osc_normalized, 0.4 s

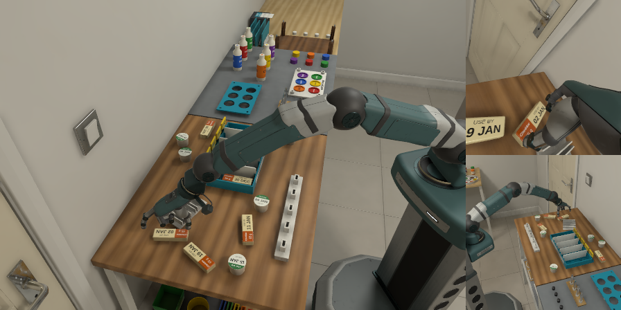R 804 -125 53, 0 -1 -100, 99 -17 0, 67, tips 16 3 125, 21 42 64, 4 127 121. Base. Camera 801 530 866, -20 -73 -65, -96 27 -1

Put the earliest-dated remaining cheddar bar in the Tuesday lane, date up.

[-0.030, 0.005, -0.051, 0.030, -0.008, -0.042, -0.39, 0.000, 0.000, 0.000, 0.000, 0.000, 0.000, 0.000, 0.000, 0.000, 0.000, 0.000, 0.000]
